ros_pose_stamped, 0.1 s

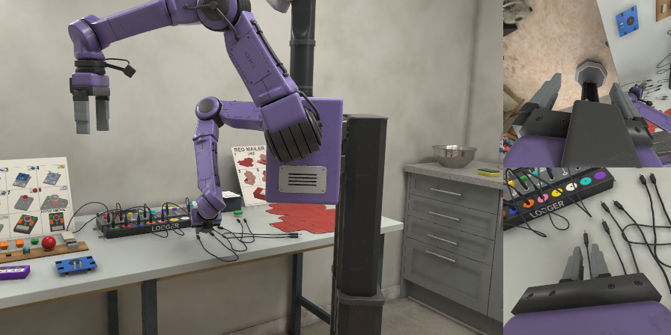R 368 -288 53, 28 -73 -63, -93 -36 0, 19. L 536 151 429, 0 0 -100, 0 -100 0, 94. Base. Camera 79 1150 503, 8 -98 -16, -100 -8 1
right_pose: {position: {x: 0.3676, y: -0.2885, z: 0.0534}, orientation: {x: 0.745, y: -0.509, z: 0.356, w: 0.244}}
right_gripper: {position: 0.0192}
left_pose: {position: {x: 0.5363, y: 0.1507, z: 0.4289}, orientation: {x: -1.000, y: 0.000, z: 0.000, w: 0.000}}
left_gripper: {position: 0.0940}
base: {forward: 0.0000, left: 0.0000, turn_left: 0.000}

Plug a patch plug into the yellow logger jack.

right_pose: {position: {x: 0.3780, y: -0.3101, z: 0.0362}, orientation: {x: 0.722, y: -0.495, z: 0.400, w: 0.271}}
left_pose: {position: {x: 0.5367, y: 0.1508, z: 0.4287}, orientation: {x: -1.000, y: 0.000, z: 0.000, w: 0.000}}
